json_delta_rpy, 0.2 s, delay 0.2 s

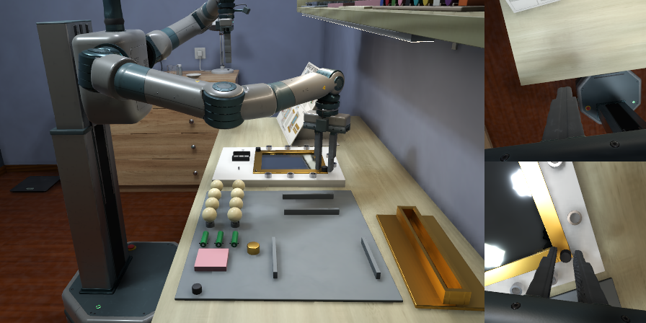R 736 -240 46, 0 0 -100, 87 -49 0, 28. L 403 339 301, 0 0 -100, 0 -100 0, 0. Base. Camera 557 -1406 512, -6 93 -36, 100 5 -3

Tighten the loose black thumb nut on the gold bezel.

{"right": {"position": {"x": 0.1, "y": 0.0, "z": 0.5}, "rotation": {"roll": 0.0, "pitch": 0.0, "yaw": 24.2}, "grip": 0.21}}
